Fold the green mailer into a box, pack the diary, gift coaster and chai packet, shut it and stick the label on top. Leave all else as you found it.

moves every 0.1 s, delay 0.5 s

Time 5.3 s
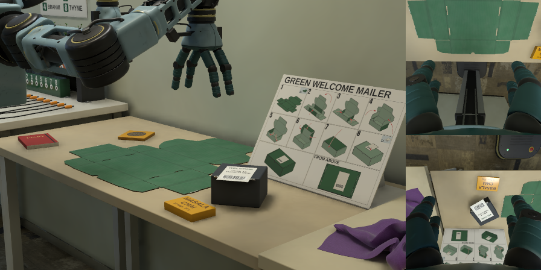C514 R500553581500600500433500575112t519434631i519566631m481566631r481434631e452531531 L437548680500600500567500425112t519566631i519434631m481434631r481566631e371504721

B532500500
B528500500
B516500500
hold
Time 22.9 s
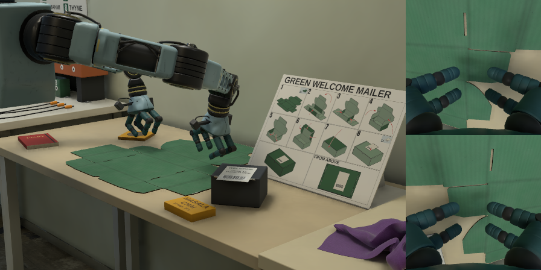C514 R503619684483597520437474573034t519475610i519525609m481525609r481475609e488545602 L453619741517597480437526573034t519525610i519475610m481475610r481525610e371544739

R482502519513500511500 L516501480488500489500
R483507518511500509500 L516507480490500490500e507513493
R483514517509500508500 L515514481492500492500e510515490
R485518515507500505500 L513518483494500494500
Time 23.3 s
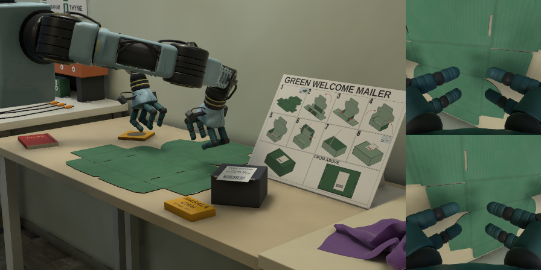C514 R497613690474592530440461569034t519475610i519525609m481525609r481475609e488545602 L458613735525592470440539570034t519525610i519475610m481475610r481525609e370544739

R487521513502500501500 L511521486499500499500
R490523510496500496500 L508523489504500504500
R492525506492500492500 L505525492509500507500
R495525503490501491500 L502525495510500508500
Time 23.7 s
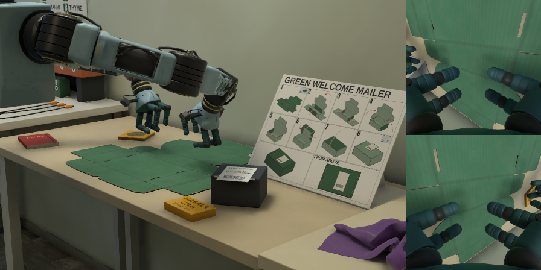C514 R491612697463582543446443562034t519475610i519525609m481525609r481475609e487550603 L465612728537583457446556563034t519525610i519475610m481475610r481525609e371549738

R497517501493501493500 L500518498508500506500
R499506500 L499506499
R501488497502500501500e504494497 L497488502499499499500
R503472494505500504500 L495471503495499495500
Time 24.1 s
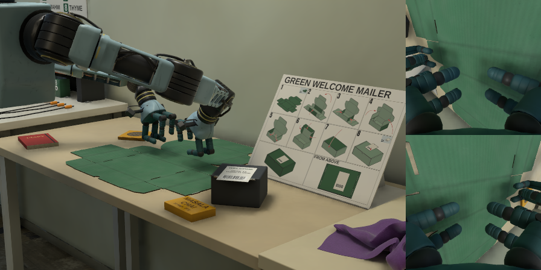C514 R487619702460580545448439560034t519475610i519525609m481525609r481475609e484555607 L469619723539580454448560561034t519525610i519475610m481475610r481525609e375553734

R506461491 L492461508
R509458488501500501500 L489459510499500499500e485481516
R510459487496500497500 L487459512504501504500e491476513
R509462486492500493500 L484461513507501507500e493472512
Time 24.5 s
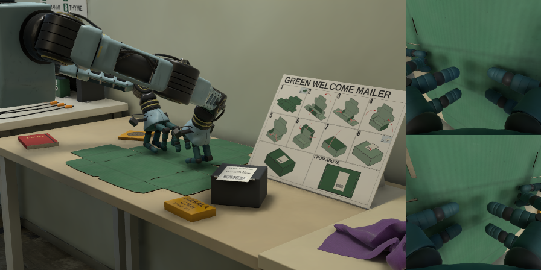C514 R486626703467586538444449565034t519475610i519525609m481525609r481475609e482555612 L470626722532587462444550566034t519525610i519475610m481475610r481525609e380554730

R495474484489499491500 L468473512507500506500e477478516
R479489483488499490500 L450488511505500504500e458485519
R467501482487500490500 L434499510502500503500
R462505482487500489500 L429504510502501503500
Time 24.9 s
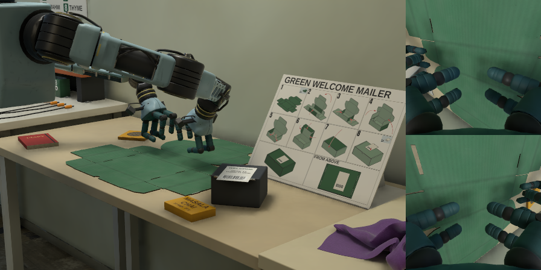C514 R488615701464584542445445563034t519475610i519525609m481525609r481475609e486551606 L468615724536584459445555563034t519525610i519475610m481475610r481525609e374550736

R465509481487500489500 L430509513503501504500
R468514480488500489500 L434515516505501506500
R473520478488500490500e498498512 L438522520507500508500
R476526477487499490500e497500513 L441528524509500510500
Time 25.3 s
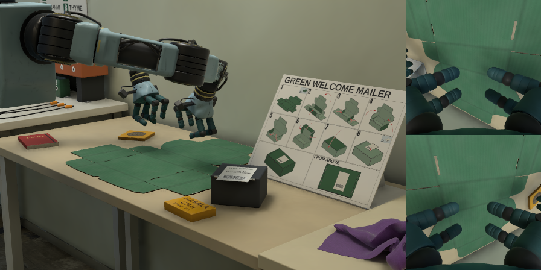C514 R488606695472590533441457568034t519475610i519525609m481525609r481475609e489543603 L459606728531589466442546567034t519525610i519475610m481475610r481525609e366542741

R480531476487499490500e496502515 L443531526510500510500
R483533477488500490500 L447530526510501510500
R489524484492500493500 L462521518507500507500
hold
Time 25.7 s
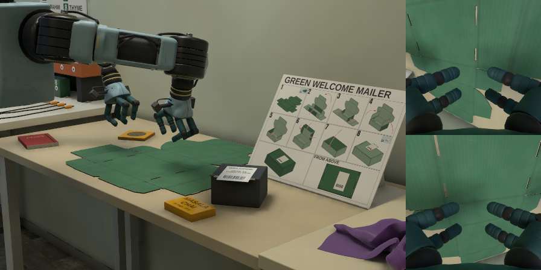C514 R476609689485597519437476573034t519475610i519525609m481525609r481475609e489540604 L435608733528591470441541569034t519525610i519475610m481475610r481525609e345540746

L494502502502500502500
R500500498
hold
hold
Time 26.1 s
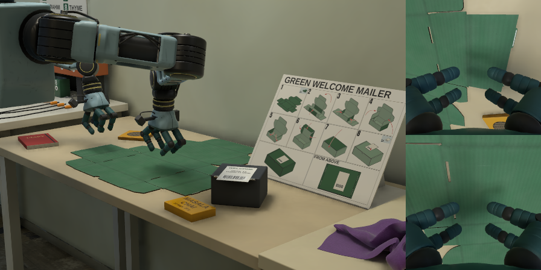C514 R469619681497600504435495575034t519475610i519525609m481525609r481475609e488541608 L416618742518596480437527573034t519525610i519475610m481475610r481525609e334540745

hold
hold
R499499498
hold
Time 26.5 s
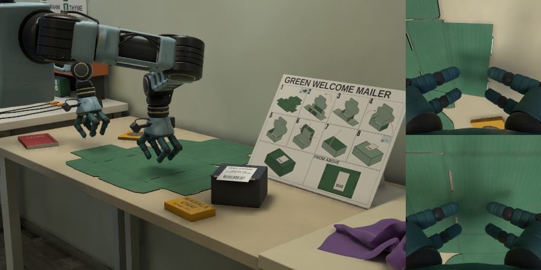C514 R468622679500600501434499575034t519475610i519525609m481525609r481475609e488542609 L411621745515597483437522574034t519525610i519475610m481475610r481525609e331540745

hold
hold
R516489498505500504500 L517491496497500498500
R532479497510500509500 L533482493495500496500e524497504
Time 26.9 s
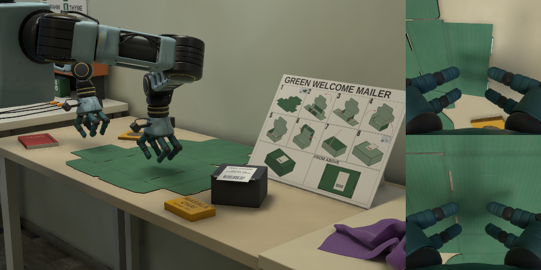C514 R468622679500600501434499575034t519475610i519525609m481525609r481475609e488542609 L411621745514598483437522574034t519525610i519475610m481475610r481525609e332540745

R546471496514500513500 L547474490493500494500
R550470495515500514500 L551472489493499493500
R550470496515500513500 L551472489493499493500
R550474498514500512500 L550475492494499494500
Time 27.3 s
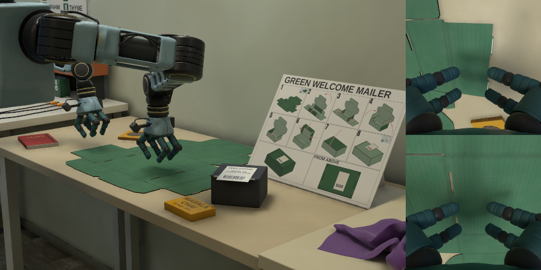C514 R467622679500600501434499575034t519475610i519525609m481525609r481475609e488542609 L411621745514598483437522574034t519525610i519475610m481475610r481525609e332540745

R549490499508500507500 L546490501498500498500
R548508501501501501500 L541508512504500502500
R542527503494501494500 L531526522509500507500
R535535504490501490500 L519535526512500510500
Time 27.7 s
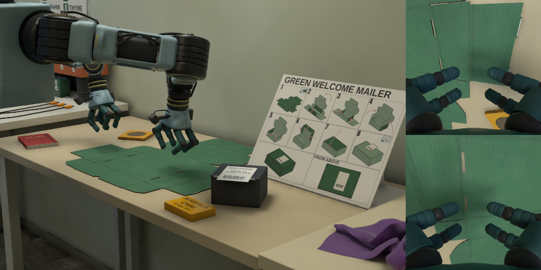C514 R480614678487598514436481574034t519475610i519525609m481525609r481475609e490540597 L424614742520595476438531572034t519525610i519475610m481475610r481525609e340539746

R522528503491500491500 L508528521511500508500
L501515511
hold
R498500499
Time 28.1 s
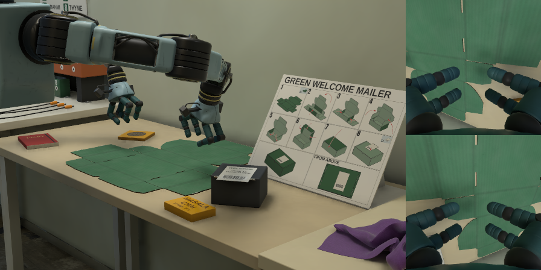C514 R497609678477594525438467571034t519475610i519525609m481525609r481475609e490541592 L441609742523594473439535571034t519525610i519475610m481475610r481525609e354541745

hold
R499500500500500499500
hold
L499500500
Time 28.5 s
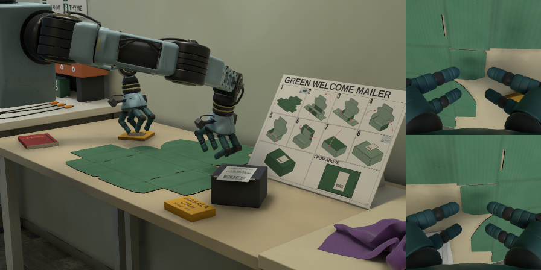C514 R507619679485598516436478574034t519475610i519525609m481525609r481475609e489543601 L446619749513598483436522574034t519525610i519475610m481475610r481525609e366543741

hold
L498500500
L499500499
hold
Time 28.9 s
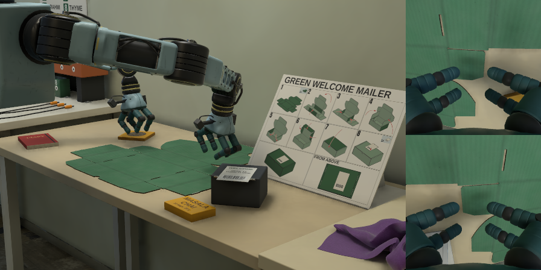C514 R507619679486598515436480574034t519475610i519525609m481525609r481475609e489543602 L446619749514598484436521574034t519525610i519475610m481475610r481525609e366543741

L499500499
hold
R500505500e499499506 L499505499
R501515500 L500514499500499500500
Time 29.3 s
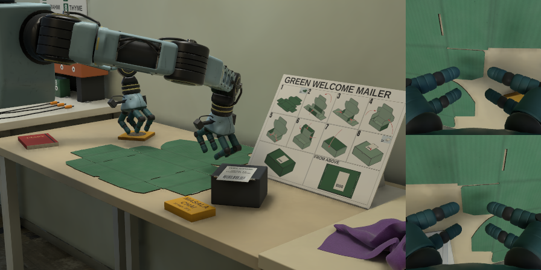C514 R507619679487598515436480574034t519475610i519525609m481525609r481475609e489543601 L446619750514598484436521574034t519525610i519475610m481475610r481525609e366543741

R502523500501499500500 L501523498
R502527500 L501526499e510512492
R500524500 L500524499e511510493
R499520499 L499520499
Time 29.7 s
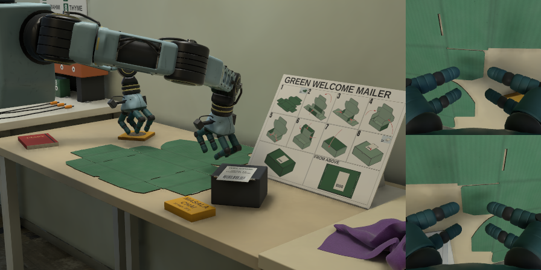C514 R507619679487598515436480574034t519475610i519525609m481525609r481475609e489543601 L446620750514598484436521574034t519525610i519475610m481475610r481525609e366544741

R497513500 L500514497
R495507504 L503507494
R493501506 L505501492
R493499507 L506499491
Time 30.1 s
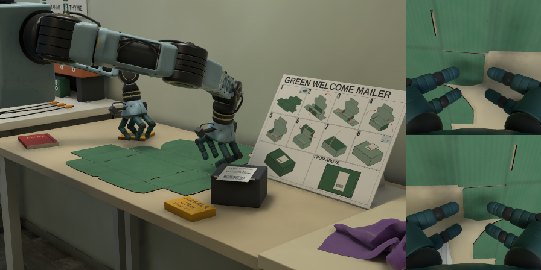C514 R507626680486598515435479573034t519475610i519525609m481525609r481475609e488546604 L446626749514598484436521574034t519525610i519475610m481475610r481525609e368547739

R494496506 L505496493499500500500
R496492504501500501500 L503492495499500499500
R496488503 L502489496
R496486502 L502486496499500498500
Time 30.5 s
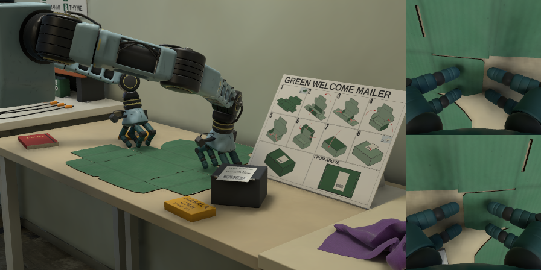C514 R507631680486598516435479573034t519475609i519525609m481525609r481475609e487548606 L446631749514598484435521574034t519525609i519475610m481475610r481525609e370549738

R495485502501500501500t500502499i500498499m500498499r500503499 L502485495t500498499i500503499m500503499r500497499
R495486503t500504498i500494498m500494498r500506497 L503485495498500499500t500495498i500507497m500507497r500492497
R494484505502500502500t500507497i500491496m500491496r500510496 L504483494498500499500t500492496i500511494m500511494r500488494
R492480508502500502500t500504498i500496498m500496498r500506497 L507479491498500498500t500493497i500507497m500507497r500490496
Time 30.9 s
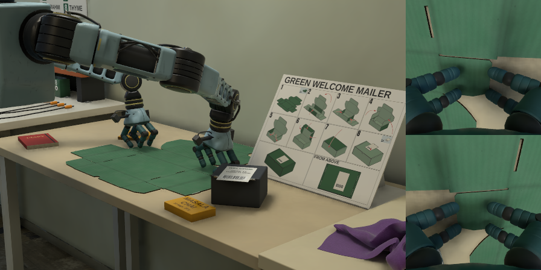C514 R506630682486598516435479573035t519474610i519525609m481525609r481474610e487548606 L448630747514598484435521573035t519526610i519475610m481475610r481526610e371548738

R489477511503500502500t500503499i500499500m500499500 L510477487497500497500t500497499i500499500m500499500r500496498
R486477515503500503500i500502501m500502501r500503499 L513477484i500496502m500496502r500498500
R484479516504500504500t500501500i500502501m500502501 L515480482495500496500t500500501r500499500
R483482518507500506500t500500501i500503501m500503501r500501501 L516482481493500494500t500501501i500497502m500497502r500500501e505495500
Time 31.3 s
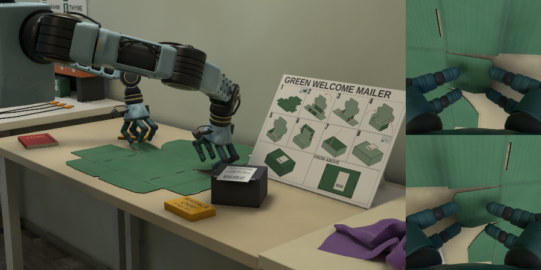C514 R505626682486598517436478573033t519474610i519523609m481524609r481474610e487546605 L448626747515598483436522573033t519526611i519477609m481477609r481526610e370547739

R482485518510499508500t500501500r500501500 L516485480490500491500i500497501m500497501r500499500e500501500
R482488519512499511500i500503501m500503501 L517488479488500489500r500500501e499503500
R482492519513500512500t500499501 L518491479487500488500i500498501m500498501r500501501e498510498
R481495520514500513500i500502501m500502501r500499501 L518495479486500487500i500498501m500498501
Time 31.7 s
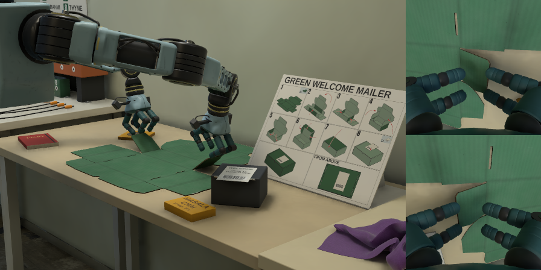C514 R502617685483597519437474573027t519476609i519520607m481520607r481476609e488543605 L451617744517597481436526572026t519523608i519481607m481481607r481523608e369544740

R481500520514500512500 L518500479486500488500
R481506519512500511500 L517507479488501489500r500502501
R482513518510500509500 L516513480490501491500
R484519517508500507500e492516510 L515519482492500493500t500503502
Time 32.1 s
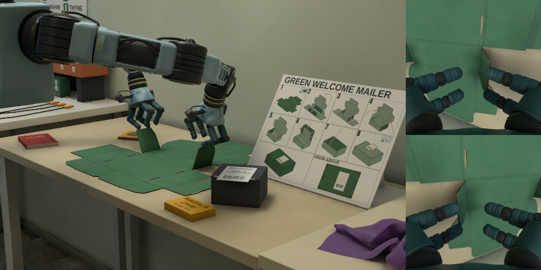C514 R497612691476593528438463570028t519477608i519522608m481522608r481477608e488544604 L456612738524593472438537569029t519523608i519478608m481478608r481522608e369543740

R486522515t500499501i500498500m500498500r500499501 L512524485i500499500m500499500
R488522512499500498500t500499500i500501500m500501500r500498501 L510523487501499501500t500503501r500502501
R490524507494500494500 L506523489507500505500r500502501
R493525504491500491500t500498501 L503525492510500508500
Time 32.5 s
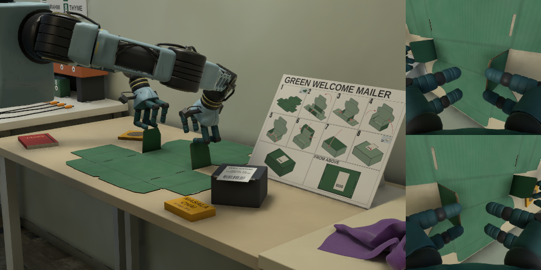C514 R491610698464584541445445563029t519478608i519524609m481524609r481478608e487548605 L463610731536584459444555563029t519521608i519477609m481477609r481521608e369548739

R497522502492501492500 L501522497509500507500
R498513501
R500498499499500499500 L499498501501500500500
R501480496504500503500 L497479502497500497500e492492508
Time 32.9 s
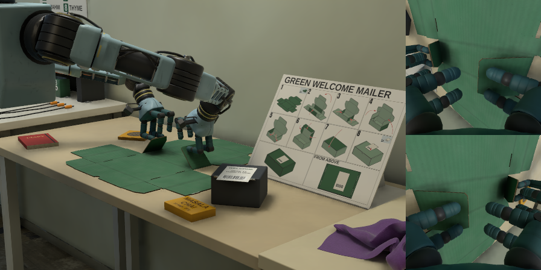C514 R486618704459579546448439560030t519476609i519523609m481523609r481477609e485553609 L468618725540579453447561559032t519524609i519476609m481476609r481524609e373554735

R505466492505500504500 L493466505496500496500e486487514
R508459489 L490459509e484482516
R510458487499500499500 L488459511501500501500
R510459487494500495500e510472494 L488459513505500505500
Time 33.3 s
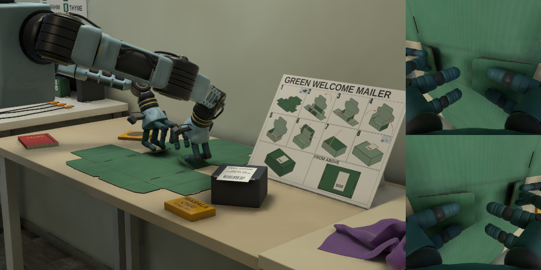C514 R485625705467586538443449565033t519475610i519524609m481524609r481475609e482554614 L469625724533586461443551564034t519525609i519476609m481476609r481525609e378554732

R502467485490500492500e508473496 L477467512507500507500t500499500
R487482484488499490500e506476499 L458481511506500506500
R473496482487500490500 L441494509
R464503481487500489500 L431501509502500502500
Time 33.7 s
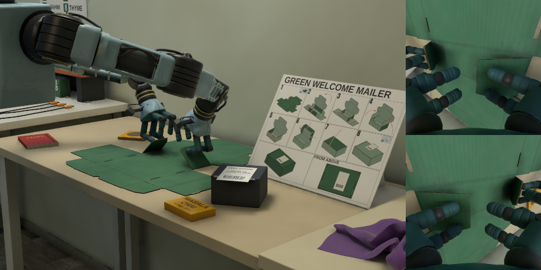C514 R487617703464584542445445563034t519474610i519525609m481525609r481475609e485551609 L467617726536584459445555563034t519525610i519476609m481476609r481525610e374550736

R463507481487500489500 L430506511502501503500
R466512480488499489500 L432512514504501505500
R471518479487499490500 L436519518506501507500e457493502
R475523478488500490500 L439525522508500509500
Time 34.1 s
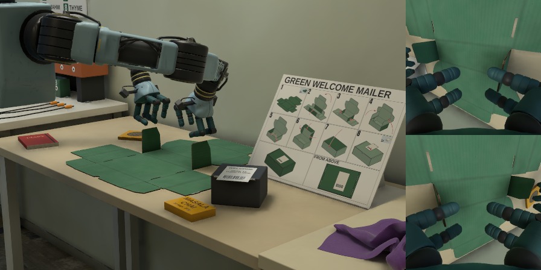C514 R488606698471589534441455567034t519474610i519525609m481525609r481475609e488542605 L460605730531588465441547566033t519525610i519476609m481476609r481525610e367542741

R478528477487500490500 L442529525510500510500
R481533476488500489500 L443531527511500511500
R486529480490500491500 L454526522509501509500
R492518487 L471515513
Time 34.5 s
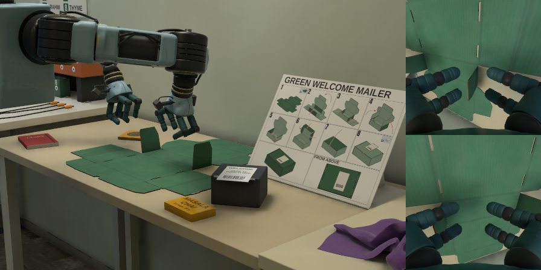C514 R476608692483597520436474573034t519474610i519525609m481525609r481475609e489538606 L437607734529590468440543568033t519524610i519476609m481476609r481525610e346541746

R497507494497500498500
L497501500
L500500499501500501500
hold
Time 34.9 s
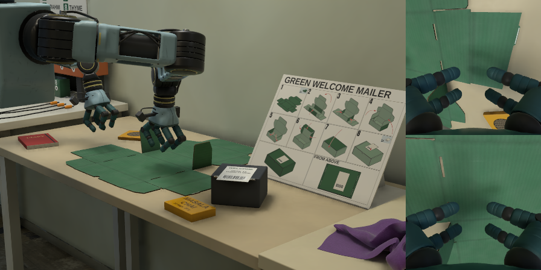C514 R469617684495600506434493575034t519474610i519525609m481525609r481475609e488539610 L417616743520596478437530571033t519524610i519476609m481476609r481525610e334539745

hold
hold
hold
hold
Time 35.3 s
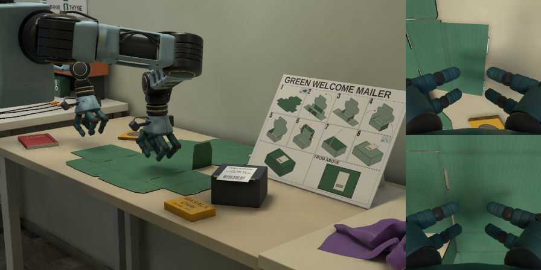C514 R467622681500600500434500575034t519474610i519525609m481525609r481475609e487540612 L409620746515597482436523573033t519524610i519476609m481476609r481525610e330539744

L500499498
hold
L500498498
hold
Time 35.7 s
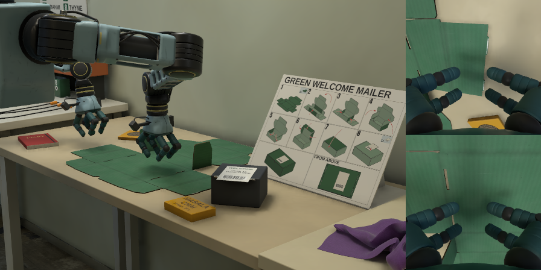C514 R467622681500600500434500575034t519474610i519525609m481525609r481475609e487540612 L409620746515597483436523573033t519524610i519476609m481476609r481525610e330539744

hold
hold
R499511498 L500506500
R498522497 L500512500500501500500
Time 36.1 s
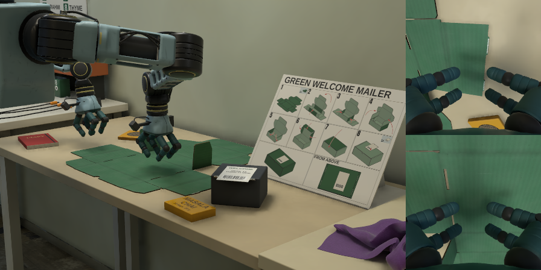C514 R467622681500600500434500575034t519474610i519525609m481525609r481475609e487540612 L410620746515597483436523573033t519524610i519476609m481476609r481525610e330539744

R498528497500501500500e495512507 L500517500
R499525498 L500517499
R500519499 L500516499
R500515499 L500515499
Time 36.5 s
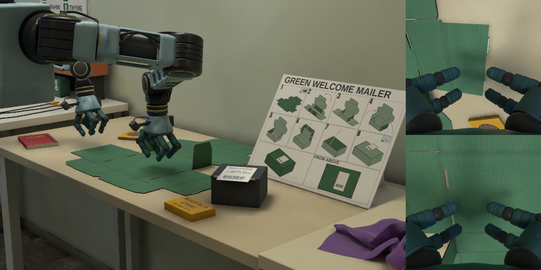C514 R467622681500600500434500575034t519474610i519525609m481525609r481475609e487540612 L410620746515597483436523573033t519524610i519476609m481476609r481525610e330539744

R499510499 L500512499
L500511499
Rt500500501i500501501m500501501 L500510500
Rr500499501 L501508500
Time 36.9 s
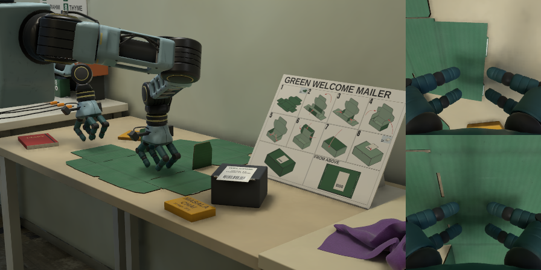C514 R466631681500600500435500576034t519474610i519525609m481525609r481475609e485544614 L410626747515597482436523574033t519524610i519476609m481476609r481525610e332542744

Ri500501502 L503505497
Rm500501502 L506503494t500501500
Rt500499502r500499502 L508503491
Ri500502502 L508503490t500502501
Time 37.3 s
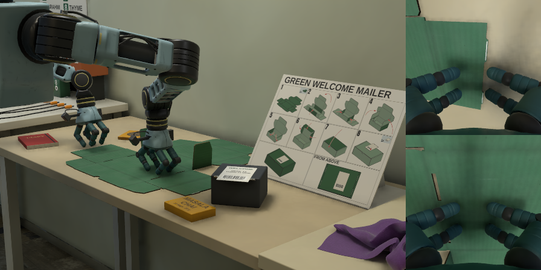C514 R467632681500600500435500576033t519475609i519524608m481524609r481475609e485545614 L410630746515597483436523574033t519524610i519476609m481476609r481525610e334543744

Rm500502502 L506503492
Ri500502502 L504502494
Rt500499502i500503503m500502503r500499502 L504499494498500499500
Rm500503503 L504494494498500498500t500501501r500501501
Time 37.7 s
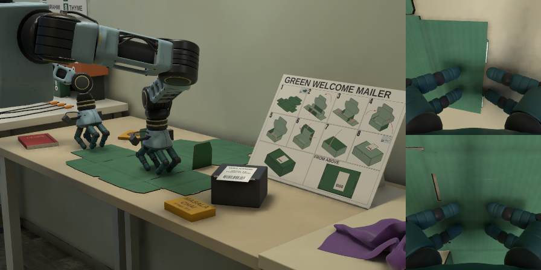C514 R467632681500600500435500576033t519476609i519524608m481524608r481476609e485545614 L410631746515597483436522574032t519524609i519476609m481476609r481524609e335544744

L504490494497500497500
Rt500499502r500499502 L504487495497500497500
Ri500504503m500504503 L504485495496500497500
L504487495496500497500r500498498
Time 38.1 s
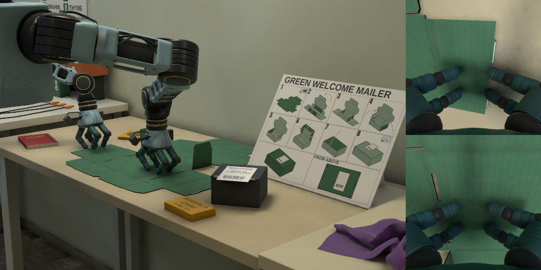C514 R467632681501600500435501576032t519475609i519524609m481524609r481475609e485545614 L411631745514598484436522574033t519525609i519476609m481476609r481525609e336544744

L500496499498500499500t500498498r500497498
Ri500505503m500505503 L497506503500500500500t500497498
L496515505502500502500t500497498r500497498
Ri500505503 L497518504503500503500t500498498r500498498e508502501
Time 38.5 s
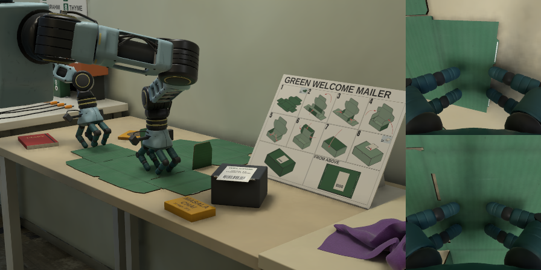C514 R466632681500600500435501576032t519475609i519524609m481524609r481475609e485545614 L412629744517597481437525573035t519527611i519476609m481476609r481527611e334543744

Ri500505503m500505503 L499514501t500500499r500500499
L502507498t500501500
L503502496t500501501r500501501
Ri500506503 L504501495
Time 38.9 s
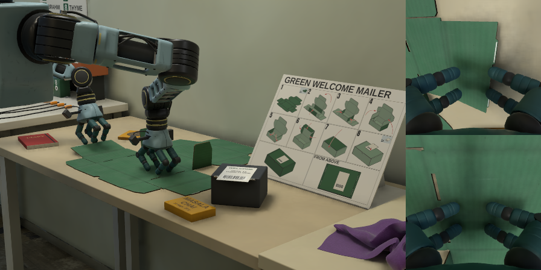C514 R467632681500600500435500576032t519475609i519524609m481524609r481475609e485545614 L412627744518596479437528573034t519526610i519476609m481476609r481526610e333543744

Rr500498502 L504497495495500496500t500501502r500501502
Rm500506503 L504492495490500491500r500501502
Rt500498503 L503488495486500488500
L503486495485500487500
